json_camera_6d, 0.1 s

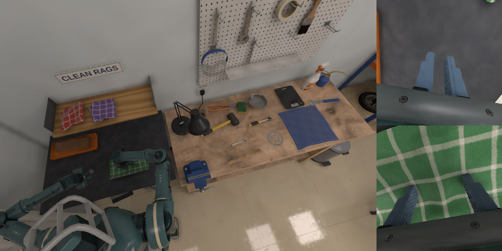R -419 284 1235, 3 47 88, 97 -23 9, 68. L -635 318 1119, -7 12 99, 28 96 -9, 16. Base. Camera 1218, -4 -47 -88
{"right": {"position": [-0.419, 0.284, 1.235], "rotation": [-0.248, -0.851, 0.463, 0.968, -0.234, 0.087], "gripper": 0.068}, "left": {"position": [-0.635, 0.318, 1.119], "rotation": [0.958, -0.270, 0.095, 0.278, 0.956, -0.094], "gripper": 0.016}, "base": [0.000, 0.000, 0.000]}

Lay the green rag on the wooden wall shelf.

{"right": {"position": [-0.419, 0.287, 1.240], "rotation": [-0.249, -0.850, 0.464, 0.968, -0.234, 0.092], "gripper": 0.067}, "left": {"position": [-0.635, 0.317, 1.120], "rotation": [0.959, -0.268, 0.094, 0.277, 0.956, -0.094], "gripper": 0.016}, "base": [0.000, 0.000, 0.000]}
